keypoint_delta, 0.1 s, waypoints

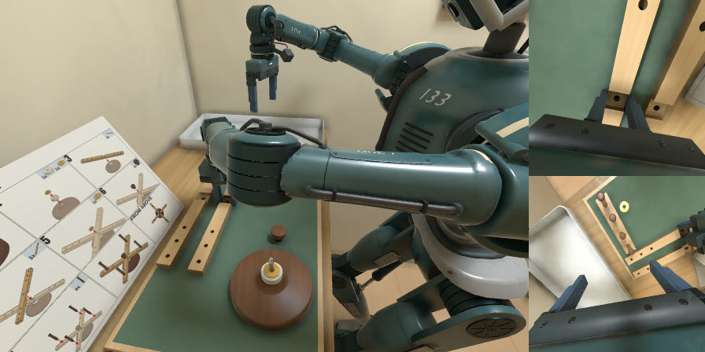R -7 242 740, 1 100 -1, -47 0 -88, 110. L -113 448 526, 1 100 0, -98 0 17, 32. Base. Camera 474, -1 57 82, 100 2 0

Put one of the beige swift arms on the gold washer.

R500500502500502496500499496 L500500500531499494468500505 B500500500
